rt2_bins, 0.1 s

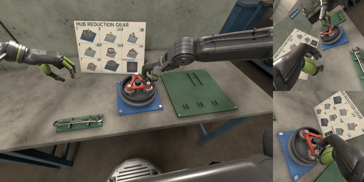R 449 -128 108, -1 -1 -100, 81 59 -1, 9, tips 13 35 124, 23 60 125, 7 57 125, -10 43 56, -22 42 51. L 478 222 171, 6 -17 -98, -34 93 -18, 26, tips 15 -27 124, 23 -67 126, 6 -67 125, -10 -40 66, -21 -39 59. Base. Head -9 50. Camera 98 -12 485, 63 -10 -77, -16 -99 0

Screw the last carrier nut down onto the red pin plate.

0 128 128 128 127 128 93 255 128 128 128 128 128 128 128 128 128 128 128 128 128 128 128 128 128 128 128 128 128 187 128 128 128 128 128 128 128 128 128 128 128 128 128 128 128 128 128 128 128 128
